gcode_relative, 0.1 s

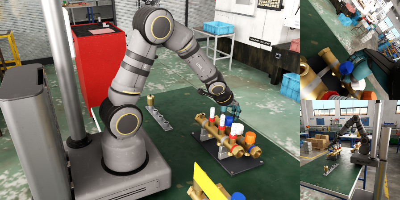R 499 60 98, 0 -1 -100, 99 17 0, 45, tips 12 10 105, 20 67 106, 5 68 105. Base. Camera -75 -594 620, 32 83 -46, 93 -37 -4

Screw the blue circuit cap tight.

G91 G1 X0.0 Y0.0 Z0.0 A-0.1 B-0.1 C4.1 S44.5
